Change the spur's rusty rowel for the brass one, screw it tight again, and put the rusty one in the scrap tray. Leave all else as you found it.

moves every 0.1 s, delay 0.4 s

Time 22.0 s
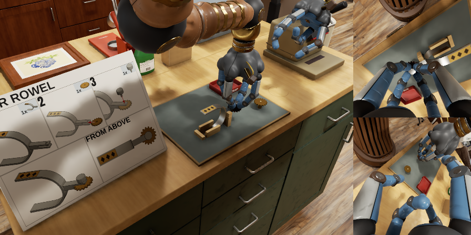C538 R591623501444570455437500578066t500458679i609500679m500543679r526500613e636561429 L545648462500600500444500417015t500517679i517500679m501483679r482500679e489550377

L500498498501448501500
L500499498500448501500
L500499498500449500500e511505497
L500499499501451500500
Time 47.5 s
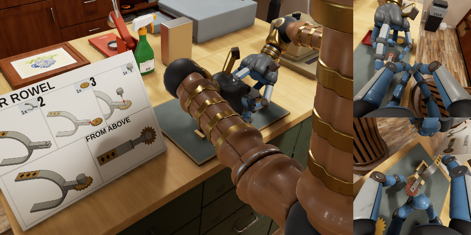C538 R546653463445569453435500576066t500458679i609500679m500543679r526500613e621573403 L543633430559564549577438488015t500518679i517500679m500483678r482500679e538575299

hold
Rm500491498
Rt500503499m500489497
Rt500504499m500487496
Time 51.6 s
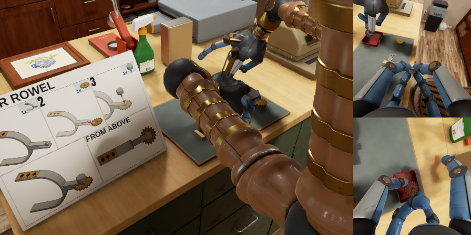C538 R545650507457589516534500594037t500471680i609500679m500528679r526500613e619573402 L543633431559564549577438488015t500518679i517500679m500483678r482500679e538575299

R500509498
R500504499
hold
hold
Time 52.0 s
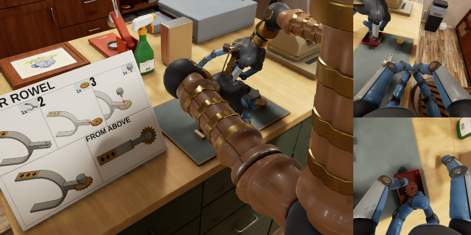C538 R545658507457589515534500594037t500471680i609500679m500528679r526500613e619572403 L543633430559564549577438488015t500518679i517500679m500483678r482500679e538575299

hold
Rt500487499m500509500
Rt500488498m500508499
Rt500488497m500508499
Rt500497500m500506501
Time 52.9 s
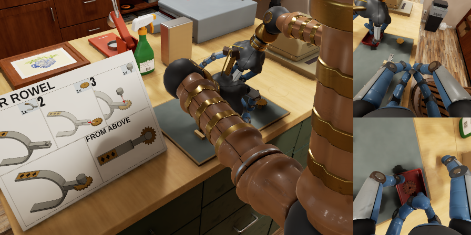C538 R545659507457589515534500594055t500459677i609500679m500534678r526500613e619572404 L543633430559564549577438488015t500518679i517500679m500483678r482500679e538575299

Rt500499500m496496501 Lt500489494i486501493m499512494r516502491
Rm496496500
Rm497498498
Rm499503498
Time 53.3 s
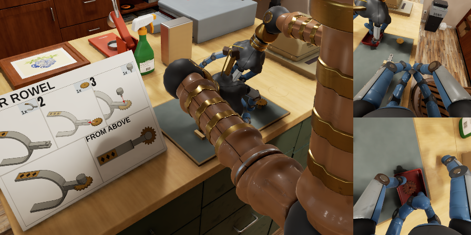C538 R545659507457589516534500594049t500465680i609500679m500534680r526500613e619572404 L543633430559564549577438488015t500518679i517500679m500483678r482500679e538575299

R500498498m501508499
R500491499m503508499
R501482499500499500500m504510500
R504477495500495501500m502502501
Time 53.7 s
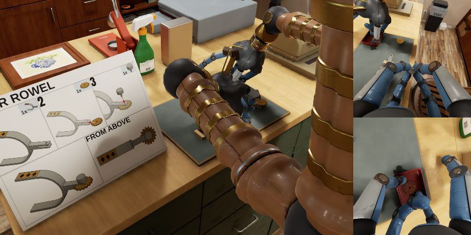C538 R545660507457589516534500594045t500464680i609500679m498529679r526500613e619572404 L543633431559564549577438488015t500518679i517500679m500483678r482500679e538575299

R508477490499491503500t500500499m500498501
R514484484498484506500t500501499
R520492480498478508500m499497500
R523497477498475508500
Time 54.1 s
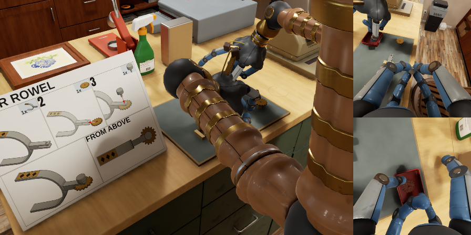C538 R546654506457589515532500595055t500464680i609500679m501539678r526500613e619573403 L543633431559564549577438488015t500518679i517500679m500483678r482500679e538575299

R523499476498473509500
R523500476497473509500
R523500476497473509500
R522502476497473508500
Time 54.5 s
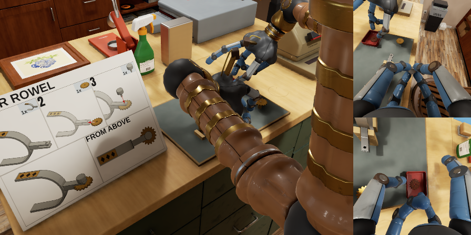C538 R552649499447585501506503600051t500465679i609500679m500535679r526500613e622573400 L543633430559564549577438488015t500518679i517500679m500483678r482500679e538575299

R521502477497475508500
R518501481498478507500 Li485502492m501512494r516501491
R514502484498482505500
R510501488498488503500
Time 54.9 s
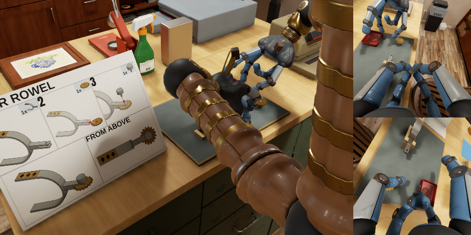C538 R562649487441577476466503594050t500465679i609500679m500535679r526500613e625573403 L543633431559564549577438488015t500518679i517500679m500483678r482500679e538575299

R506500492499492502500
hold
hold
R500499498
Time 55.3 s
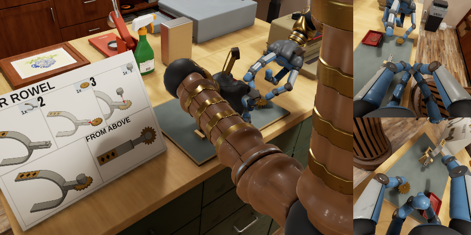C538 R569650479444570457439500579050t500465679i609500679m500535679r526500613e627570410 L543633431559564549577438488015t500518679i517500679m500483678r482500679e538575299

hold
hold
hold
R500505499
R500511499
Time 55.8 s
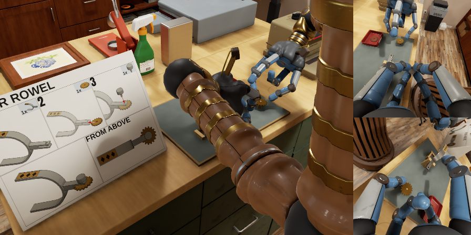C538 R571650478445569453435500576050t500465679i609500679m500535679r526500613e627569412 L543633430559564549577438488015t500518679i517500679m500483678r482500679e538575299

R500514499
R499514499
R499512499
R500509498
hold
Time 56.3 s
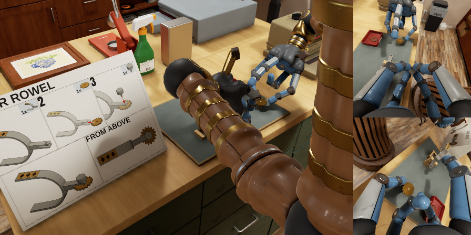C538 R571653478445569453435500576050t500465679i609500679m500535679r526500613e627569414 L543633430559564549577438488015t500518679i517500679m500483678r482500679e538575299

R500500499
hold
hold
Rt500508500m500492500
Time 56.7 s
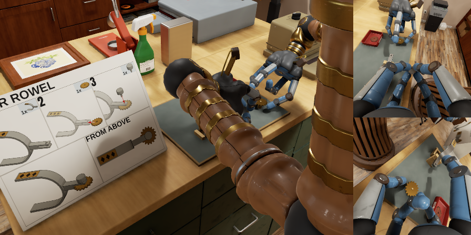C538 R571659478445569453435500576050t500465679i609500679m500535679r526500613e627568416 L543633431559564549577438488015t500518679i517500679m500483678r482500679e538575299

hold
hold
Rt500504500m500495499 Lm499512493
Rt500505499m500493497
Rt500506498m499490496
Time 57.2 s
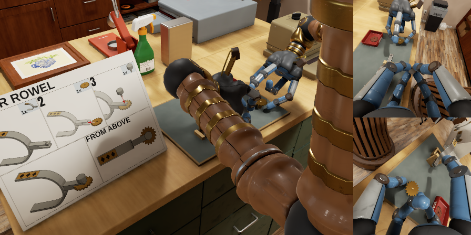C538 R571659478445569453435500576047t500467679i609500679m500533679r526500613e627568416 L543633431559564549577438488015t500518679i517500679m500483678r482500679e538575299

Rt500507496m499488494
Rt500508495m499486493
Rt500509494m500485492
hold
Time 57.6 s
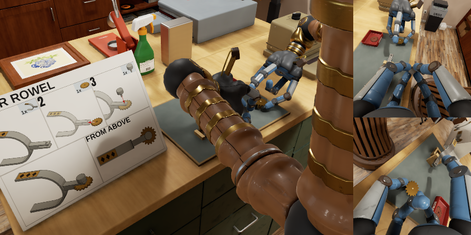C538 R571659478445569453435500576039t500471680i609500679m500530680r526500613e627568416 L543633431559564549577438488015t500518679i517500679m500483678r482500679e538575299

hold
hold
R500493498t500502501m501498500
R499487498t500504500m502497500
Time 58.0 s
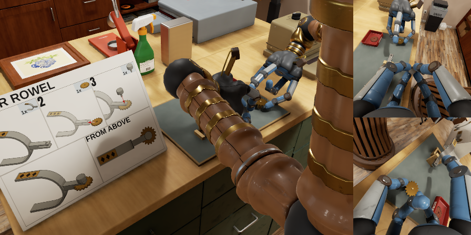C538 R571659478445569453435500576038t500472679i609500679m499528679r526500613e627568416 L543633431559564549577438488015t500518679i517500679m500483678r482500679e538575299

R491486494t500505500m503497500
R483488490t500506499
R476492487t500506498m501494498
R473497485t500505497m499493497
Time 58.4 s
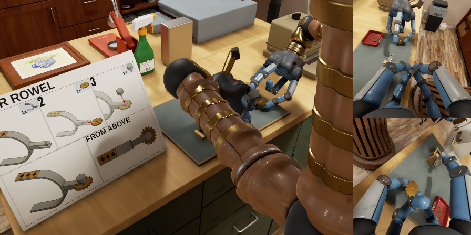C538 R571658478445569453435500576038t500471679i609500679m499529679r526500613e627568416 L543633431559564549577438488015t500518679i517500679m500483678r482500679e538575299

R475499485
R480499487
R484500488
R489500490
